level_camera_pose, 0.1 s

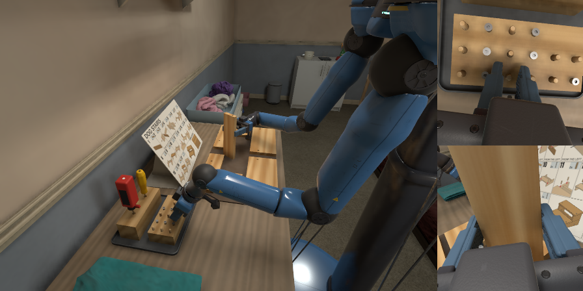R 60 521 1001, -72 0 -70, -70 0 72, 72. L -148 608 538, -48 86 14, 27 0 96, 20. Base. Camera 681, 0 52 85, 100 0 0
R515630500428500430430500572072 L463652385452586514527500596020 B500500500

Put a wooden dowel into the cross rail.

R515631500428500430430500572062 L463653385452586514527500596000
